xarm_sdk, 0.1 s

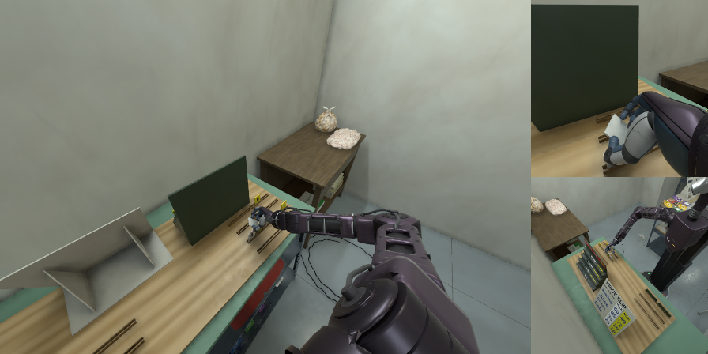R 502 -267 104, 35 63 -69, 89 -45 4, 19, tips 14 17 91, 14 60 92, 5 37 57, -8 35 50, -18 34 45. Base. Camera 120 -55 683, 63 -46 -63, -59 -81 0
arm.set_servo_cartesian([501.6, -267.2, 104.2, 176.6, -46.2, 65.5])
arm.set_gripper_position(201)
arm.move_thumb(14.2, 16.7, 91.0)
arm.move_index(13.9, 60.1, 92.2)
arm.move_middle(5.3, 36.5, 56.6)
arm.move_ring(-8.1, 34.9, 49.7)
arm.move_little(-18.2, 34.0, 45.2)
base.move(0.0, 0.0, 0.0)

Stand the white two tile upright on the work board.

arm.set_servo_cartesian([493.5, -273.8, 105.4, 176.0, -49.7, 56.4])
arm.set_gripper_position(137)
arm.move_thumb(13.2, 20.7, 90.0)
arm.move_index(14.9, 54.1, 89.2)
arm.move_middle(5.3, 36.6, 56.7)
arm.move_ring(-8.1, 34.9, 50.7)
arm.move_little(-17.9, 34.7, 44.5)
